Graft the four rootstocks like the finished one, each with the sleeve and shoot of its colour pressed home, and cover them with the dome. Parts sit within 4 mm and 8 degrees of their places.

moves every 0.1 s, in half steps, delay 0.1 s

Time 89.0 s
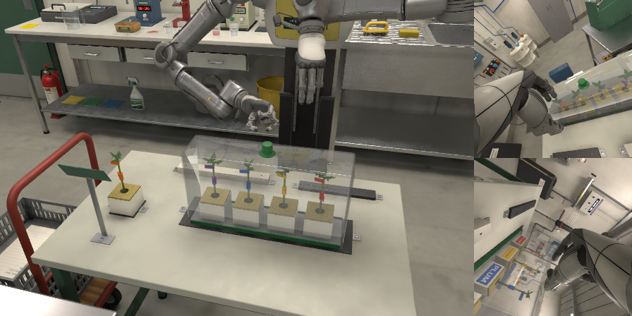C532 R517645521491513401599494490010t517532623i518569624m507547580r489543571e434620628 L543601488500600500503500600054t513484634i526414635m507415635r489457571e629544488

hold
hold
hold
hold
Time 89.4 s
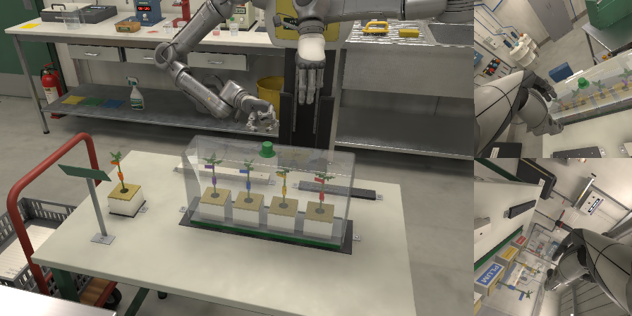C532 R517645521491513401599494490010t517532623i518569624m507547580r489543571e434620628 L543601488501600500503500600054t513484634i526414635m507415635r489457571e629543488

hold
hold
hold
hold
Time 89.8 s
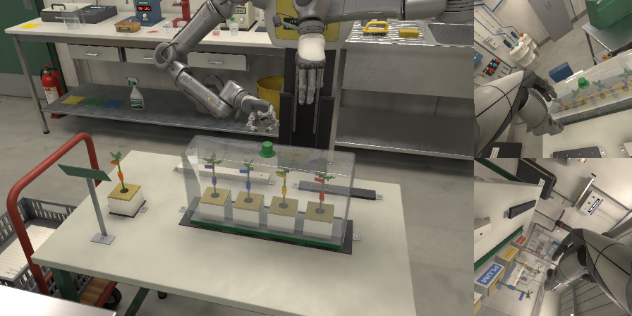C532 R517645521491513401599494490010t517532623i518569624m507547580r489543571e434620628 L543601488501600500503500600054t513484634i526414635m507415635r489457571e628543488

done
